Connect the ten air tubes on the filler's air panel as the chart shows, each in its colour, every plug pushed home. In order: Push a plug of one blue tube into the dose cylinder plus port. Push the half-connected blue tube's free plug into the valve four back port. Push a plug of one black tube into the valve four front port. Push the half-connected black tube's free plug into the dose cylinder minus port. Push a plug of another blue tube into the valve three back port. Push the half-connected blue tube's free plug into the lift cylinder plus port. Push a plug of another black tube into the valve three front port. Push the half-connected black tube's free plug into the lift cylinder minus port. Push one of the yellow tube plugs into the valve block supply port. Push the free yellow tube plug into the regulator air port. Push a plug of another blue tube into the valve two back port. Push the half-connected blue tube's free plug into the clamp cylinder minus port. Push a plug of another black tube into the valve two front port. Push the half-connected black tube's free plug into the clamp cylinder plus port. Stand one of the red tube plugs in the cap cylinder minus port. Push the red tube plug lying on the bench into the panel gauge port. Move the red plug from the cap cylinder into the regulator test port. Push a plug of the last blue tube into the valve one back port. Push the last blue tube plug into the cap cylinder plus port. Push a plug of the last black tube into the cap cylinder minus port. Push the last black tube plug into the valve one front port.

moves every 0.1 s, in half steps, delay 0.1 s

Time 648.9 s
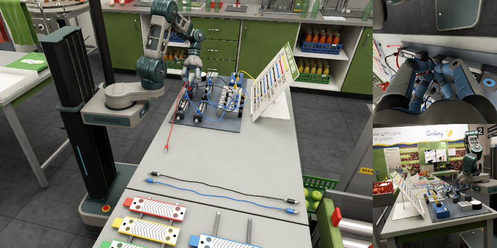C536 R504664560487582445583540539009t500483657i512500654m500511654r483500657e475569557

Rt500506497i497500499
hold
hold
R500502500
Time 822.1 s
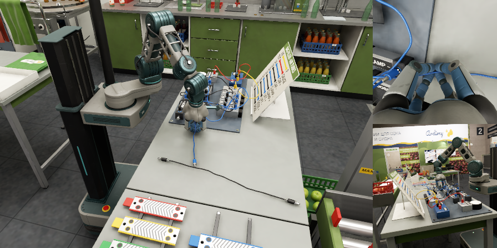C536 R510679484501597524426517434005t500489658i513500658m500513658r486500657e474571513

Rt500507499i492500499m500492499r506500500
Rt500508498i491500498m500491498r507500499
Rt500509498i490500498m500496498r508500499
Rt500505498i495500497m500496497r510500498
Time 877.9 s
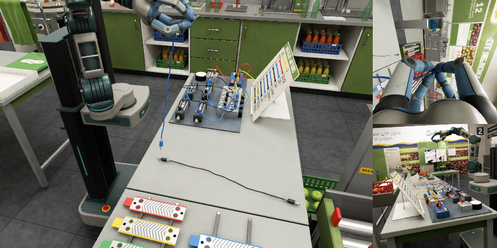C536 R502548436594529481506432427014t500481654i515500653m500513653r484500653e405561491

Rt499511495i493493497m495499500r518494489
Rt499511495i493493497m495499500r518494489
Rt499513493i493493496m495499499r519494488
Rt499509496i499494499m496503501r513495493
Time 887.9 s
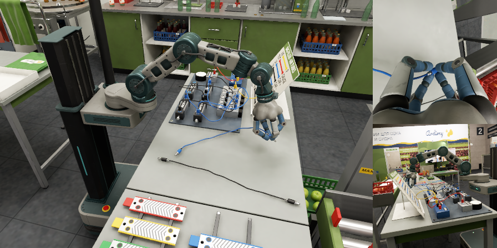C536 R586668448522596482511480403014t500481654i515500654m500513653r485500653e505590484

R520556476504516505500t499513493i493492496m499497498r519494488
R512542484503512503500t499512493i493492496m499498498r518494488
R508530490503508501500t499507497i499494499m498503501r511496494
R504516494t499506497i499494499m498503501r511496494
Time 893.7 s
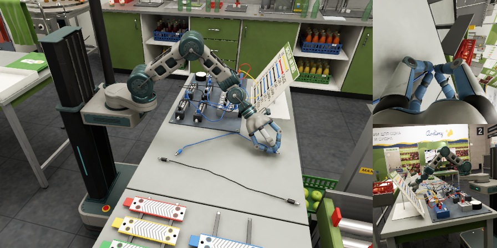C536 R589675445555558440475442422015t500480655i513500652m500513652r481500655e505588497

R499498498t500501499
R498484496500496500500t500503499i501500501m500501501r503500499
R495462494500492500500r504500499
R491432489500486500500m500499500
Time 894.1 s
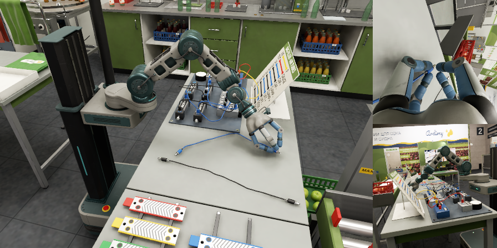C536 R588671444557557441478442422019t500479655i517500654m500518654r480500655e502585496

R488410488500478500500
R479394487500466500500t500504499i498500499m500497499r506500498
R471388489500458500500t500505498i496500498m500496498r508500496
R459392492502452499500t500507497i494500497m500494497r509500495
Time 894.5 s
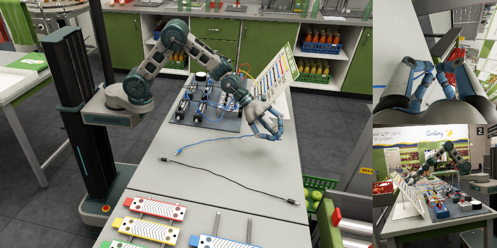C536 R585650442569557455496442419017t500480656i515500653m500515653r481500656e483572488

R449404499502446499500t500508497i493500497m500493497r512500494
R438414504500444500500t500509497i493500497m500493497r513500494
R432424509500444500500t500509496i494500497m500494497r514500493
R423430519503444501500t500510495i494500497m500494497e403490456
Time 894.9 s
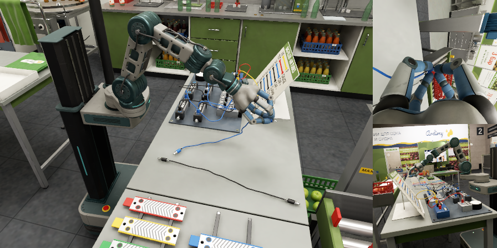C536 R572631443581557484526442423012t500480656i510500651m500511652r483500654e459565478

R418436528503444501500i494500497
R412444544501444502500
R412452559501446502500
R413462570501450502500
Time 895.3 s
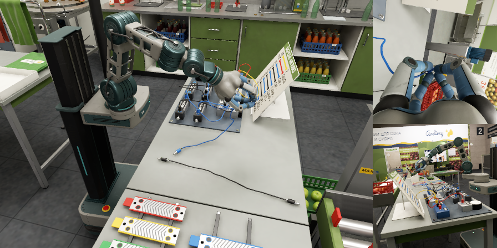C536 R554619453580558516554442439011t500481656i510500651m500511651r483500654e443563473

R413472574501454502500
R419482584500458504500
R425490591499460507500
R429494596498464510500
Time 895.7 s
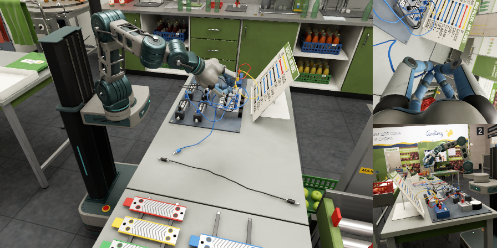C536 R536615471570560538571443459011t500481656i510500651m500511651r483500654e433562475

R434496598496468511500
R439498604494470511500
R441500608492470512500
R445504608491470513500
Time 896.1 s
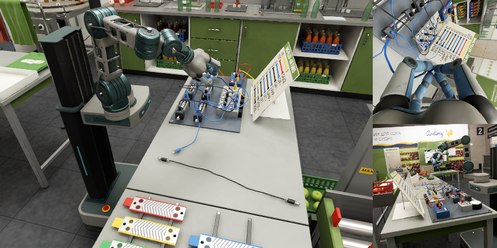C536 R522614492556567549582447478011t500481656i510500651m500511651r483500654e426561482

R448508609489472514500e472500521
R453514611487474515500
R458518611483472516500
R464526610480472518500
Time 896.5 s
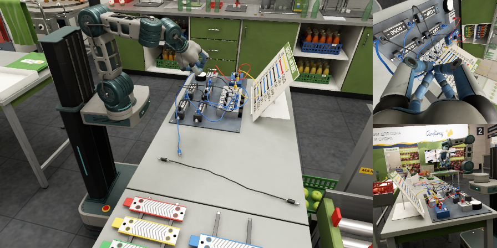C536 R511617516539577551589455501011t500481656i510500651m500511651r483500654e420561486

R469532611475472518500
R474538608469472518500t500509496i496500498m500496498r512500494
R481544605463472521500t500510495i494500497m500494497r513500493
R490548594459474521500
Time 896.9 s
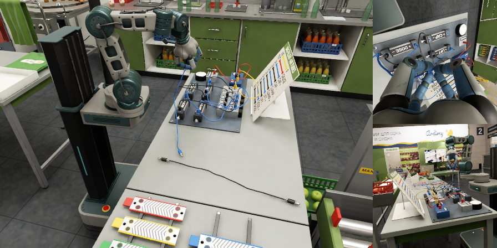C536 R504626538518591537591471528011t500481656i510500652m500511652r483500654e429562487

R493546582454478519500
R498544569453482517500r513500494
R504544562450486516500
R507546554449490514500
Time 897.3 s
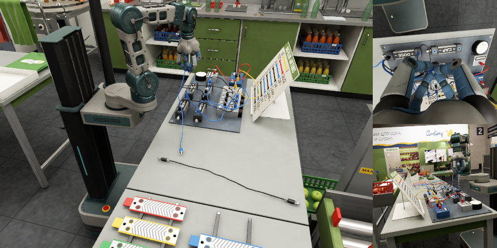C536 R503636553501600505588497547011t500481656i510500652m500511652r483500655e451561500

R509544549449492514500
R509544540451494513500
R509544531454496510500
R505542522459498507500
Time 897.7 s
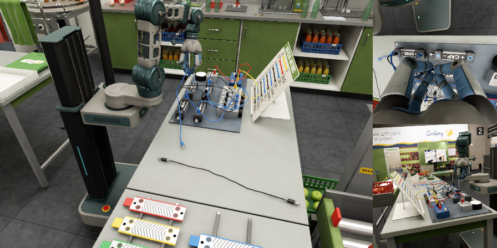C536 R504645561492595470585522548011t500481656i510500652m500511652r483500655e467563529

R504540514466500507500
R502536505474500505500
R503532501479500503500
R503520497487500501500t500507497i499500499m500499499r509500496
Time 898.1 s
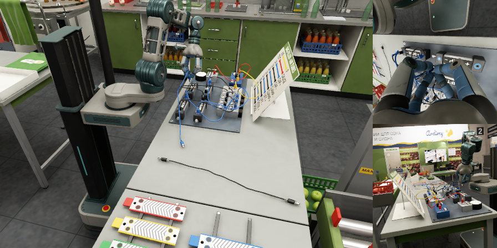C536 R505652563488587452584535542011t500481656i510500652m500511652r483500655e473568549

Rt500503499i504500502m500504502r503500499
hold
hold
hold
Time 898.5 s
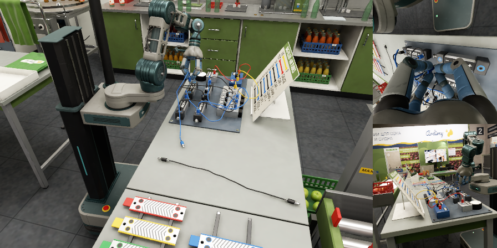C536 R505653562488586450583536542015t500480656i513500653m500514653r482500656e473568551

hold
R499514492496500500500
R498530486492500501500
R500540489493500503500t500505498i499500500m500499500r505500498
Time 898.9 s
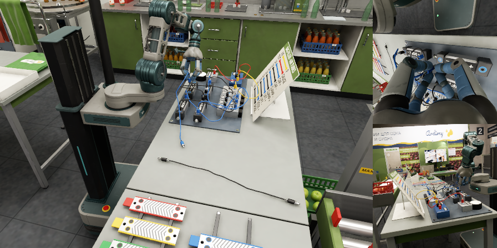C536 R504656561487584447583538540016t500480656i514500653m500514653r482500656e474569551

R500538496495500502500t500506498i498500499m500498499r507500497
R499532498496500502500t500507497i496500498m500496498r509500496
R499524498496500502500t500509496i494500497m500494497r511500494
R502516499t500510495i493500496m500493496r513500493
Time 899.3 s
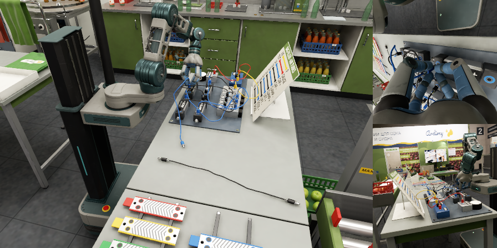C536 R504663560486582444583541539013t500480656i511500652m500512652r483500655e476572554

R503510501t500506497i500500501m500500501r506500497
R500506500t500505498i502500501m500502501r505500498
R499506498
hold
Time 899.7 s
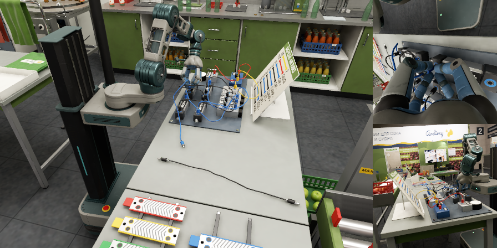C536 R505665560486582444583541539014t500480656i512500653m500513653r483500655e477573554

Rt500506498i499500499m500499499r507500497
R500500500t500503499i499500500m500499500r504500498
Rt500502499i497500499m500497499r504500498
Rt500503499i495500498m500495498r505500498
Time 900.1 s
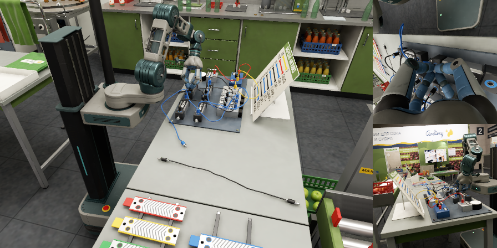C536 R504665560486582444583541539008t500486654i512500653m500513653r488500653e477573554

Rt500498503i504500504m500504504r496500504
Rt500498501i502500501m500501501r498500501
Rt500504498i493500497m500492497r507500497
Rt500500501i501500501m500501501r499500501
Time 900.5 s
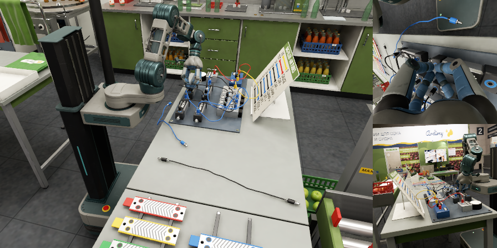C536 R505665560486582444583541539008t500486655i512500654m500513654r488500654e477573554

Rt500504499i494500498m500494498r506500498
Ri496500498m500496498r504500498
Rt500499500i501500501m500500501r499500501
Rm500501501
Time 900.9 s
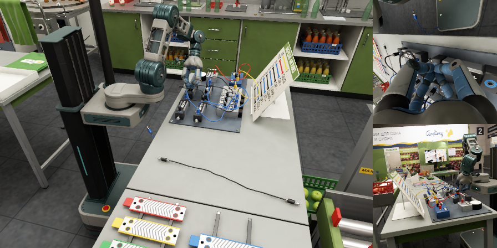C536 R505665560486582444583541539006t500487655i511500654m500512655r489500654e477573554

Rt500498501i503500502m500502501r497500502
Rt500502499i497500499m500497498r503500499
Rt500506497i491500495m500490495r509500495
Rt500508497i489500494m500488494r511500494
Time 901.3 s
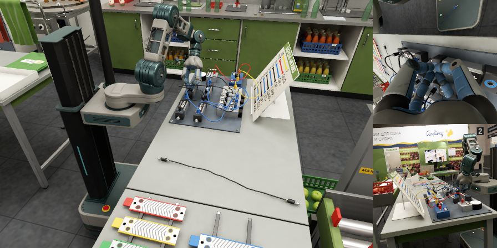C536 R505665560486582444583541539006t500487655i511500655m500512655r489500655e477573554

Rt500505498i491500495m500490495r509500495
Rt500499501i501500500m500500501r499500500
Rt500495503i506500503m500505503r494500503
hold
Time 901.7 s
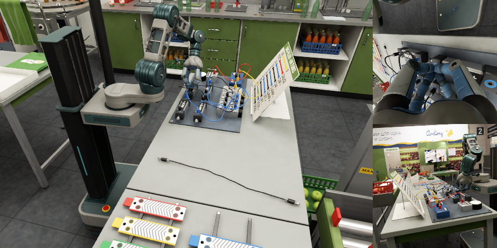C536 R505665560486582444583541539007t500487656i512500655m500513656r488500655e477573554

hold
Rt500499500
hold
Rm500501500
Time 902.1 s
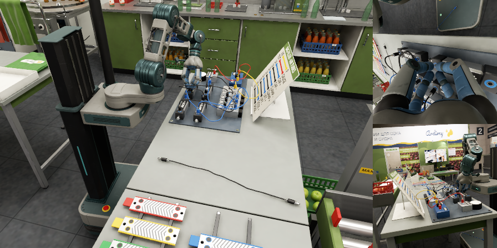C536 R505665560486582444583541539013t500484657i516500657m500515657r484500657e477573554

hold
hold
hold
hold
